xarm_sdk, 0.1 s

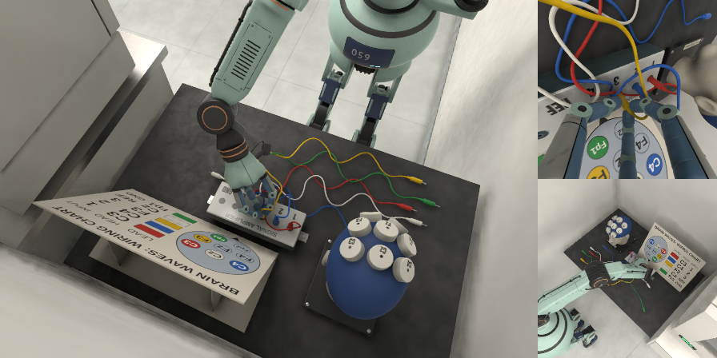R 657 -92 78, 39 52 -76, 47 60 65, 8, tips 0 -17 147, 9 7 145, -7 6 143. Base. Camera 897 37 839, -39 -17 -91, -39 92 -1
arm.set_servo_cartesian([656.7, -92.0, 78.2, 139.3, -0.4, 142.5])
arm.set_gripper_position(51)
arm.move_thumb(0.0, -17.0, 146.6)
arm.move_index(8.5, 6.7, 144.7)
arm.move_middle(-6.8, 5.7, 143.3)
base.move(0.0, 0.0, 0.0)

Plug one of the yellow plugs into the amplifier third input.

arm.set_servo_cartesian([656.6, -90.6, 69.1, 139.8, -0.7, 142.5])
arm.set_gripper_position(53)
arm.move_thumb(0.0, -17.4, 146.4)
arm.move_index(-8.0, -3.6, 134.2)
arm.move_middle(10.4, -4.2, 131.9)
base.move(-0.1, -0.1, 0.0)
